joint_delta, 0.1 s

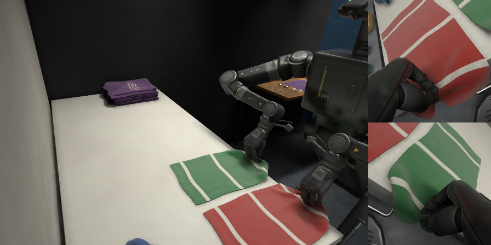R joints 59 48 -97 138 25 -87 95, 285 -140 827, -17 0 -98, 98 -1 -17, 0, tips 13 37 124, 23 52 126, 1 50 126, -13 47 122, -28 49 109. L joints 65 46 -102 137 27 -85 97, 291 131 829, -17 0 -99, -99 1 17, 0, tips 16 -37 125, 23 -50 126, 8 -51 127, -13 -47 122, -28 -49 109. Torso joints 320. Base. Camera 996 490 1442, -43 -78 -45, -88 47 2

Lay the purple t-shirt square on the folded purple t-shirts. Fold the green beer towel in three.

R500500500500500501500500t506529486i496484492m503493496r499504501l499504500 Lt502470486i497516492m496509495r500497501l499497500 B500500500
